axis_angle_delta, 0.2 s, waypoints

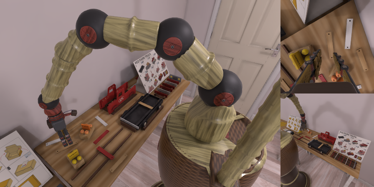R 696 103 81, -1 0 -100, 76 -65 -1, 38. Base. Camera 156 475 799, 25 -76 -60, -95 -32 1

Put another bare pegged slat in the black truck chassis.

position: 2.0 0.3 -2.0; rotation: -0.03 -0.12 0.99 5.0
base: 0.0 0.0 0.0
